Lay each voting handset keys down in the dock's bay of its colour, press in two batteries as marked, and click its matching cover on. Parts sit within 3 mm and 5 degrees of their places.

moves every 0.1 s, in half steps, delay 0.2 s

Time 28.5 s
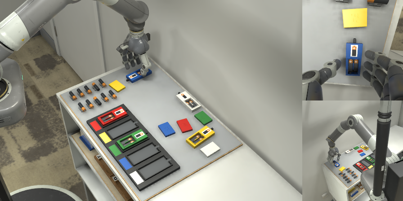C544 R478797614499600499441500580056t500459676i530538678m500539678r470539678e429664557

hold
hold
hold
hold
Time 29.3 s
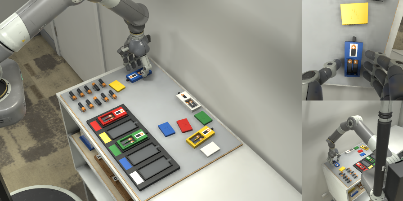C544 R478800614500600500441500580056t500459676i530538678m500539678r470539678e430665557

R498506498m500496501r500496501
Rt500505499i500495500m500496500r500496500
Rt500506500i500494500m500495500r500495500
Rt500505500i500494500m500494500r500495500
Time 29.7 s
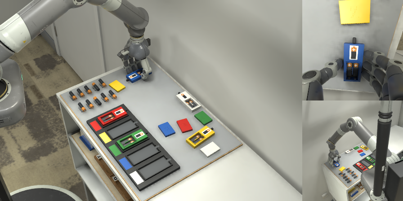C544 R478803614500600500441500580051t500462676i530536679m500536678r470536678e431668558

Rt500505500r500495500
Rt500502500i500499500m500499500r500499500
Rt500506498i500497499m500498499r500498499
Rt500510497i500495498m500497498r500497498
Rt500511497m500495499r500495499
R500498500i500494498
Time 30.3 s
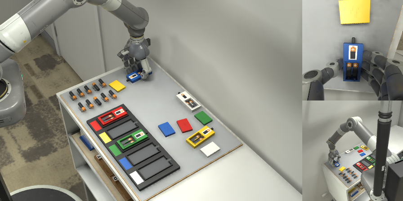C544 R478803614500600500441500580045t500465676i530532679m500533678r470533678e431667558

R500490500m500494499r500494499
R500480500
R500472500
R500472500
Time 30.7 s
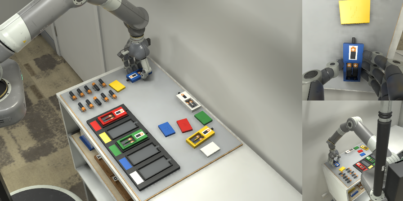C544 R478801614500600500441500580043t500466676i530532678m500533678r470533678e430666557

R500480500
R500490500
hold
hold
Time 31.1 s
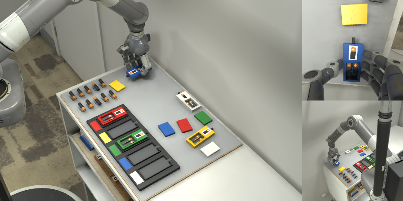C544 R478797614500600500441500580043t500466676i530532678m500532678r470533678e429663556

hold
R500484488500508500500
R501468473500520500500
R504466446500542500500
